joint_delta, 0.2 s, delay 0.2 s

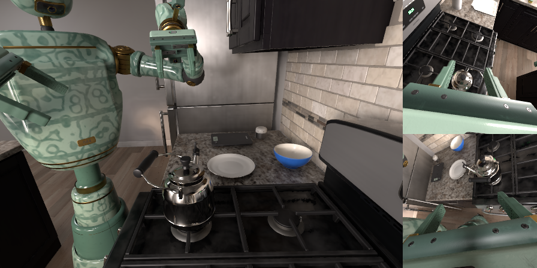R joints 62 42 -38 115 -115 94 -18, 434 -97 1295, 17 73 -66, 82 -47 -32, 110. L joints 71 39 -43 109 -144 94 -8, 546 133 1339, 63 -46 -62, -59 -80 -1, 60. Torso joints 488. Camera 919 -151 1362, -68 64 -36, 70 72 -5

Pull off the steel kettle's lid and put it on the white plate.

R522518482513522476517500 L524519479514519482524500 T459
